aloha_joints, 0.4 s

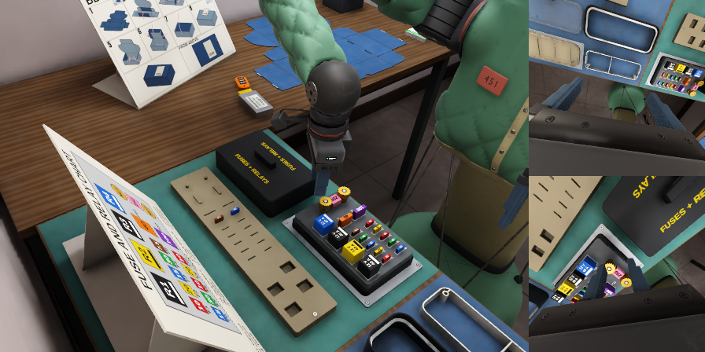R joints 122 38 -120 124 -74 69 110, 614 -96 98, 0 0 -100, -56 -83 0, 36. L joints 116 60 -92 120 -69 101 -118, 615 283 279, 0 0 -100, 0 -100 0, 110. Torso joints 466. Camera 1098 324 686, -47 -57 -68, -79 61 3
[2.023, 1.048, -1.608, 2.091, -1.202, 1.761, -2.067, 1.00, 2.131, 0.658, -2.091, 2.159, -1.286, 1.212, 1.926, 0.33, 0.466]

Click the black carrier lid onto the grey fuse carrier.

[2.023, 1.050, -1.608, 2.090, -1.201, 1.762, -2.069, 1.00, 2.096, 0.784, -2.052, 2.170, -1.318, 1.295, 1.047, 0.33, 0.465]
